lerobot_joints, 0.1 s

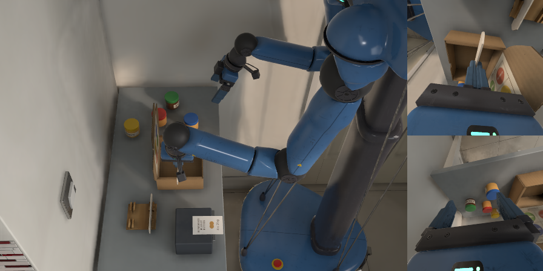R joints -2 -23 127 1 -80 -4, 378 -199 134, 41 4 -91, -10 99 0, 94. L joints -6 5 101 16 -101 -77, 472 116 123, 5 -27 -96, 100 6 3, 2. Torso joints 783. Base. Camera 317 959 1370, 5 -61 -79, -100 -9 0
{"right_j1.pos": -2.0, "right_j2.pos": -23.5, "right_j3.pos": 127.1, "right_j4.pos": 1.5, "right_j5.pos": -79.5, "right_j6.pos": -3.9, "right_grip.pos": 100, "left_j1.pos": -5.9, "left_j2.pos": 4.9, "left_j3.pos": 100.7, "left_j4.pos": 15.6, "left_j5.pos": -100.7, "left_j6.pos": -77.1, "left_grip.pos": 2, "t1.pos": 782.7, "forward.pos": 0.0, "left.pos": 0.0, "turn_left.pos": 0.0}

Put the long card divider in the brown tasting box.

{"right_j1.pos": -2.0, "right_j2.pos": -23.5, "right_j3.pos": 127.1, "right_j4.pos": 1.5, "right_j5.pos": -79.5, "right_j6.pos": -3.9, "right_grip.pos": 100, "left_j1.pos": -10.9, "left_j2.pos": 6.1, "left_j3.pos": 97.5, "left_j4.pos": 17.7, "left_j5.pos": -97.5, "left_j6.pos": -70.2, "left_grip.pos": 0, "t1.pos": 782.8, "forward.pos": 0.0, "left.pos": 0.0, "turn_left.pos": 0.0}
